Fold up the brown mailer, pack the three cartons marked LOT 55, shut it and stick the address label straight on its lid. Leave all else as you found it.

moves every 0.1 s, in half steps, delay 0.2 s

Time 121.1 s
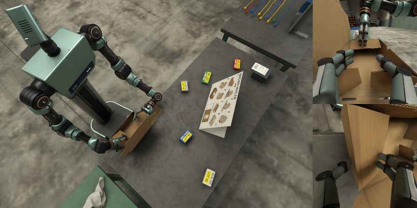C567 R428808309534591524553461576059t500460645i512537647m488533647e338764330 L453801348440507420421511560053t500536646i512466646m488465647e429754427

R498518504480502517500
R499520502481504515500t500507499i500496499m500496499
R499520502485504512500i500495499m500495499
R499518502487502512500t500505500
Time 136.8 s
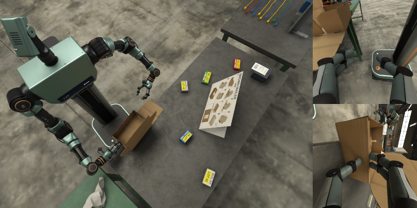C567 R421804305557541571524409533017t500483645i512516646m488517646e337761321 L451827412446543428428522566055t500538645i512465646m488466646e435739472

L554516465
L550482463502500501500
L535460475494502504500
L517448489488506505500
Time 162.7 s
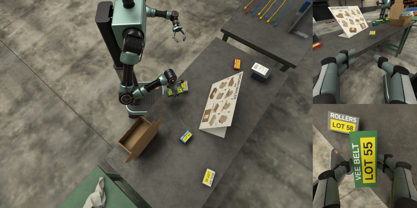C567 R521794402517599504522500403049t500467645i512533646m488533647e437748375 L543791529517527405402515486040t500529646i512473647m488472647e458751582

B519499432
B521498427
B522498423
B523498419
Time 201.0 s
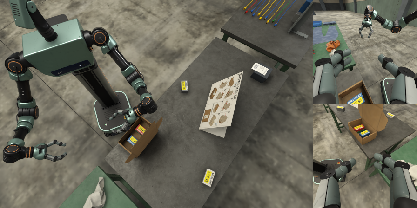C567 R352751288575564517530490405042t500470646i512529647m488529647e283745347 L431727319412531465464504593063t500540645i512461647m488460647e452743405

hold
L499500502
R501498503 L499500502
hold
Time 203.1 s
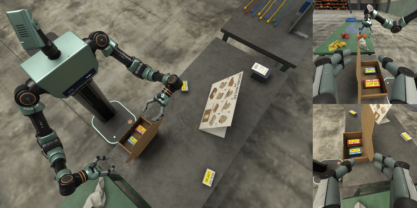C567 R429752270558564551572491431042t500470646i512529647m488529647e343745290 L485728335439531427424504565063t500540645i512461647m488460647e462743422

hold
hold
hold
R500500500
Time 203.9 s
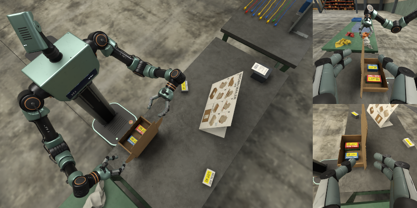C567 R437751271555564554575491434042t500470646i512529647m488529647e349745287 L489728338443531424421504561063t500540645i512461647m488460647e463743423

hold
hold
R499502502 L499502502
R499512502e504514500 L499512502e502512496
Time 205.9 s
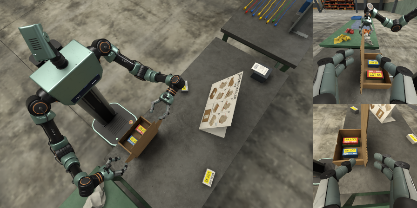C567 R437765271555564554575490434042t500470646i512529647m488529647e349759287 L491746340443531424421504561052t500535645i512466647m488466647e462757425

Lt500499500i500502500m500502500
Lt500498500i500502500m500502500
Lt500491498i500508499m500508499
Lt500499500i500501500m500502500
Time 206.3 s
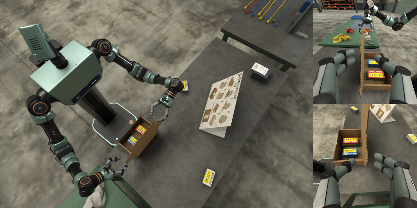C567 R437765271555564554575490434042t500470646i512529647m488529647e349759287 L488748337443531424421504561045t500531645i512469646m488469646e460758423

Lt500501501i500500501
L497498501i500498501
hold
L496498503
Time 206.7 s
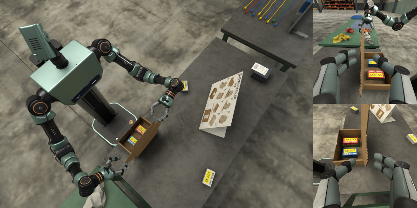C567 R437765272555564554575490435042t500470646i512529647m488529647e349759287 L489748337443531424421504561041t500529645i512471647m488472646e460758423

hold
hold
hold
R507512508503506504500t500505500i500495500m500495500 L497504480503502504500t500495500i500506500m500505500
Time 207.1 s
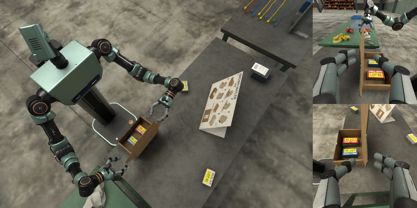C567 R437765271555564554575490434042t500470646i512529647m488529647e349759287 L488748337443531424421504561042t500530646i512471647m488471646e460759423

R517526515505510507500 L490510461504502505500
R525532522t500505500i500495500m500495500 L481512454t500495500i500506500m500505500
R526530524502502501500t500505500i500495500m500495500 L474512462t500495500i500506500m500505500
R517520520t500505500i500495500m500495500 L478508477t500495500i500506500m500505500
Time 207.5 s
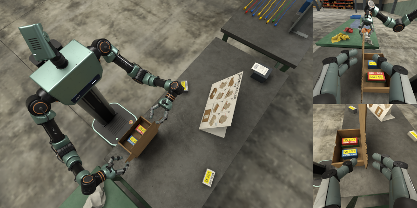C567 R441769274555564553572495431033t500475646i512525647m488525647e351761291 L486750331441531425422501562032t500525646i512476647m488476646e458758417

R509510513t500505500i500495500m500495500 L486504488t500495500i500506500m500505500
R504504506t500505500i500495500m500495500 L493500496t500495500i500506500m500505500
Rt500505500i500495500m500495500 Lt500495500i500506500m500505500
R499498502t500505500i500495500m500495500 Lt500495500i500506500m500505500
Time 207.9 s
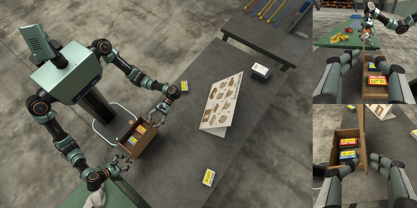C567 R444773277555564553572495431023t500480646i512520647m488520647e353762293 L483752327441531425422501562021t500520646i512482647m488481646e456760414

Rt500505500i500495500m500494500 Lt500495500i500506500m500505500
Rt500505500i500495500m500494500 Lt500495500i500506500m500505500
Rt500505500i500495500m500494500 Lt500495500i500506499m500505500
Rt500505500i500495500m500494500 Lt500495500i500506499m500505500
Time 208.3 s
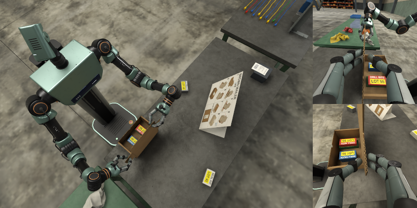C567 R444773277555564553572495431009t500487646i512513647m488513647e354762294 L484752327441531425422501562008t500513646i512490647m488487647e456760414

Rt500505500i500495500m500494500 Lt500495500m500505500
Rt500505500i500495500m500495500 Lt500500499i500501500m500505500
Rt500503498i500498499m500497498 Lt500498499i500502499m500501500
Rt500509495i500494497m500492496 Lt500492497i500507497m500504498
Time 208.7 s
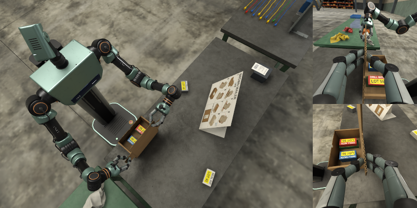C567 R444773277555564553572495431000t500491646i512508647m488508648e353762294 L484752327441531425421501562001t500510646i512492647m488492647e456760414

Rt500515492i500490495m500487494 Lt500485494i500512495m500508496
Rt500517491i500488494m500486493 Lt500482491i500514493m500512494
Rm500486493 Li500515493
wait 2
L493498505492500489500
L488500510481500477500
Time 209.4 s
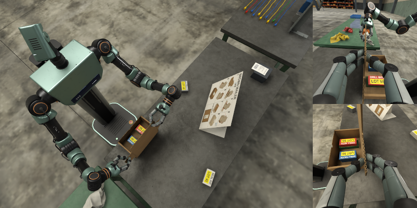C567 R444773277555564553572495431000t500492645i512507646m488507647e354763294 L484752327441531425421501562000t500508645i512493647m488493646e456760414

L481502515467500459500
L474508520454500441500
L472516524444500429500
L473524522439500422500i500518491m500510495
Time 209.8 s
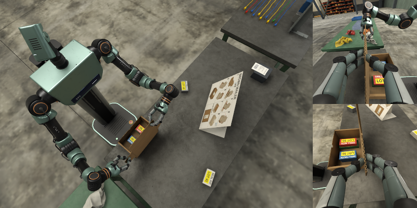C567 R444773277555564553572495431000t500492645i512506646m488507647e353763294 L481752329449530420425530559000t500508645i512492647m488494646e450765421

L477532518441500423500
L484540514443500426500
L489542508446500430500t500486493i500522490m500509496
L495542506450500432500
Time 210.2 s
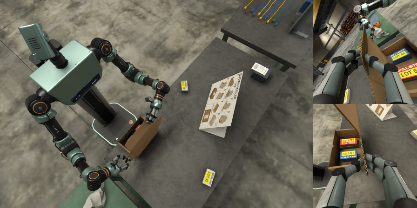C567 R443773277555564553572494431000t500492645i512506646m488508647e354762294 L476755332461518410452580537000t500507645i512489648m488495646e441771432

L498540504450500434500
L500538500450498434500i500520491m500511495
L504536497450498434500
L507532495453500438500
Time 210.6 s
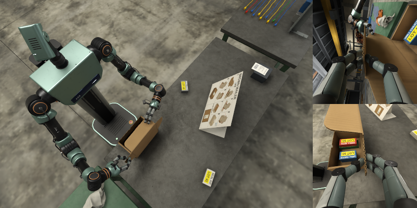C567 R444773277556564553572495431000t500492645i512507646m488507647e354762294 L475763334465498406505600496000t500507645i512491647m488493646e432775436

L511528492457500444500
L510520494468498461500
L506510496482498477500
L503504499493500487500
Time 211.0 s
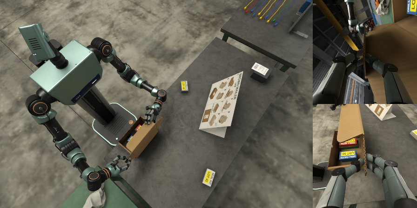C567 R444773277556564553572495431000t500493645i512507646m488507646e354762294 L476768333462484409542585467000t500507645i512491647m488493646e433774432

hold
hold
L495488506522500527500t500488494i500516493m500509496
L490474511542500555500t500496498i500506498m500504499
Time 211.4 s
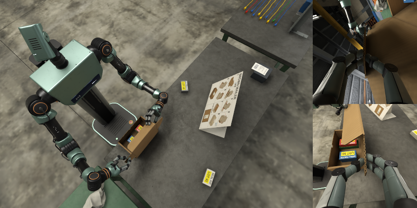C567 R444773277556564553572495431000t500493645i512507646m488507646e354762294 L477770332460480410550577461000t500507645i512492647m488493646e435774429

L489468512550498564500t500501500i500499500m500499500
L492466512552500565500t500502500i500498500m500498500
L499466515549500563500t500503500i500497500m500497500
L509466522545500561500t500504499i500497499m500497499
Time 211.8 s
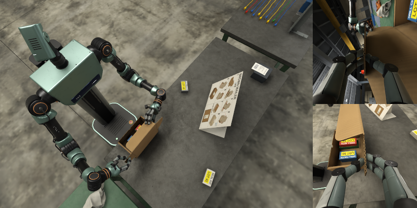C567 R444773277556564553572495431000t500493645i512507646m488507646e354762294 L475765334465494406517598488001t500509645i512490648m488492647e432774437

L517470538537500550500t500511500i500489499m500489500
L522476554526500533500t500518500i500482499m500482500
L530482560534494535500t500516500
L538486558552486544500t500510500i500491500m500490500
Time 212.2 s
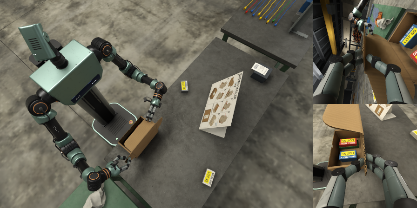C567 R444773277555564553572495431000t500492645i512507646m488507646e354762294 L478759339465509407478596518016t500517645i512483647m488484646e439771445

L549492545564480551500i500497500
L559498534568478552500
L563506521568478552500
L563512508568478552500
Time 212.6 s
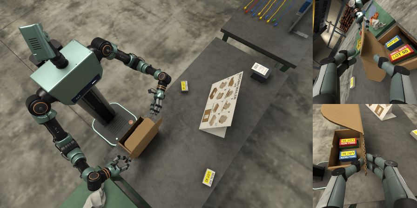C567 R444773277555564553572495431000t500492645i512507646m488507646e354762294 L488758351468534412446570547042t500530645i512471647m488472647e452762452

L549520491564478551500
L524526479556482544500
L506520480537488528500
hold
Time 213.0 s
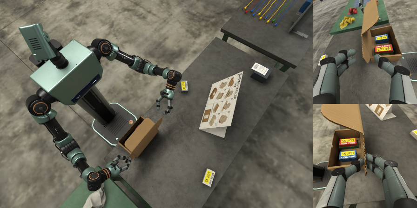C567 R444773277555564553572495431000t500493645i512507646m488507646e354762294 L499761352463557427422525558042t500530645i512471647m488471647e460759438

L496500503504498500500
hold
hold
L492514485498502499500t500496500i500505500m500505500
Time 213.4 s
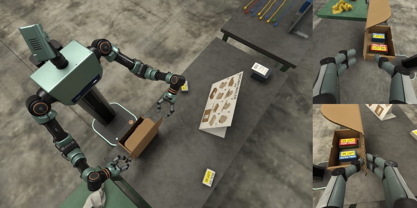C567 R444773277555564553572495431000t500493645i512507646m488507646e353763294 L500764350460564435417504556042t500530645i512471647m488471647e462757429

L484528469498504499500
L480532465t500496500i500505500m500505500
L478528469t500496500i500505500m500505500
L483520480500500500500t500496500i500505500m500505500
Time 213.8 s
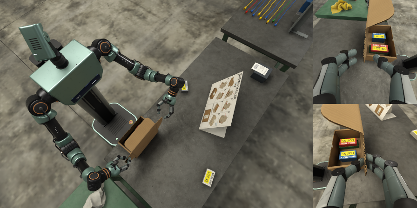C567 R444773277555564553572495431000t500492645i512507646m488507646e353762294 L498768345459564435418505557035t500527645i512475647m488475647e459759424

L489512490t500496500i500505500m500505500
L495504497t500496500i500505500m500505500
Lt500496500i500505500m500505500
Lt500496500i500505500m500505500
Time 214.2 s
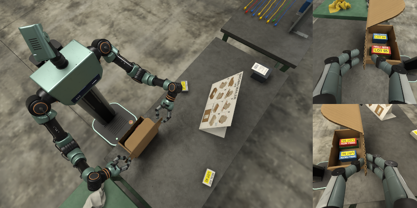C567 R444773277555564553572495431000t500493645i512507646m488507646e354762294 L495773341458564435418505558024t500522645i512480647m488481647e457761422

Lt500496500i500505500m500505500
Lt500496500i500505500m500505500
Lt500496500i500505500m500505500
Lt500496500i500505500m500505500
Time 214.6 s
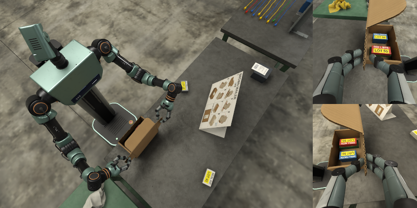C567 R444773277555564553572495431000t500493645i512507646m488507646e354762294 L495773341458564435418505558015t500518645i512485647m488486647e457761422

Lt500496501i500505500m500505500
Lt500496501i500506500m500505500
Lt500495500m500505500
L497498501t500494500i500501500
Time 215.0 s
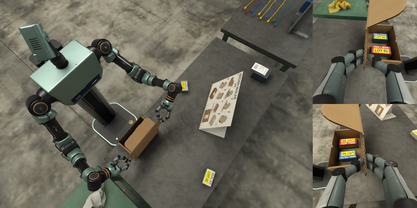C567 R444773277555564553572495431000t500492645i512507646m488507646e354762294 L495773341458564435418505557005t500513645i512491647m488491647e457761422

Lt500496498i500504498m500503498
Lt500492495i500508496m500506496
Lt500488493i500511494m500510494
R496498503500504500500t500515493 L496498503500496500500t500487494i500511495m500510495
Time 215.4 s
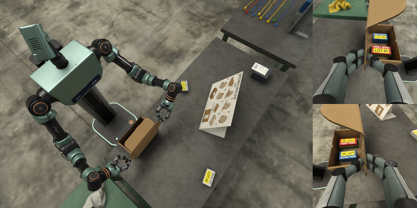C567 R444773277555564553572495431000t500492645i512507646m488507646e353762294 L495773341458564435418505557000t500510646i512493647m488494647e457761422

R493498505498518499500t500514493i500490496m500487494 L492498507499478497500
R487498512496534495500 L483498511496458494500
R479498523497552496500t500513494m500488495 L469498518497442496500
R474498534501564498500i500491496 L459498519497432501500m500511496
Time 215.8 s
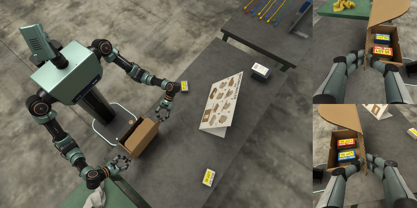C567 R443773277562564545563493423000t500492645i512507646m488507647e347765296 L494773342470564429411507544000t500509645i512494646m488494646e452765428

R477500540509566500500t500512494i500492497 L455498513497432510500
R484500544518566500500m500485493 L453498505495432518500t500489495i500509496m500513494
R492500547527562496500t500511495 L452500498490438524500
R493502548530556490500m500486494 L452502493483444525500
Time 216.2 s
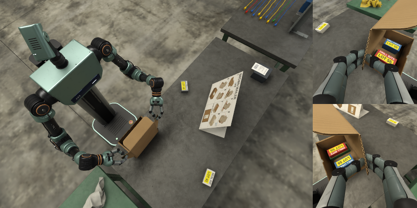C567 R439773284576563514521498402000t500493645i512507646m488508647e333773310 L486773345504563423400502496000t500508645i512494646m488492647e433774438

R496506547529548483500 L453504492475452523500
R495508545525540477500 L457506492470460519500
R493514541519530472500i500491496m500489495 L459512497467470512500
R489518539511518465500 L462516501465482502500
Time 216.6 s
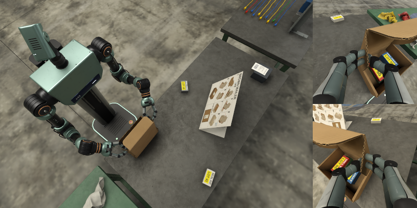C567 R438774292585553496485518403000t500491646i512508646m488507647e329778335 L478774343524552418409482462000t500510646i512494646m488494646e408778436

R484526537500510464500 L462524508466490492500t500487493m500510496
R479532532491504469500 L464530513471496483500
R478538529489500474500 L467534517476500481500
R477542527489496478500 L469538516481502484500
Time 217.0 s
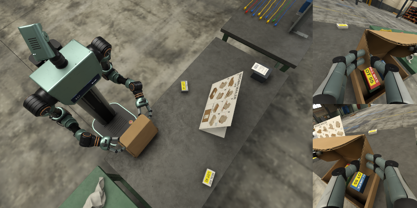C567 R434778299594531487480522404002t500491646i512509647m488510647e318775355 L471778346535531411412478458002t500511646i512492647m488492646e387775443

R478548525488496480500 L472544515484504483500
R479552523487496482500m500484494 L474548516485504481500
R482552518486496488500 L481548515491504482500
R486546511485496495500 L487542512497504485500m500514495
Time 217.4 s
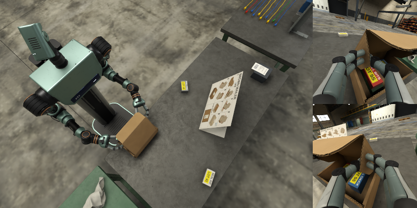C567 R429785303598514484482514403002t500491646i512509646m488510647e309770361 L465786350538514409409486460001t500510646i512492646m488492647e379771450

R490540506485496499500 L491536509501504485500
R494536504486496502500 L495530506505502487500
R496524503 L496520503505502491500
R499514502497498501500t500514493i500492497m500487494
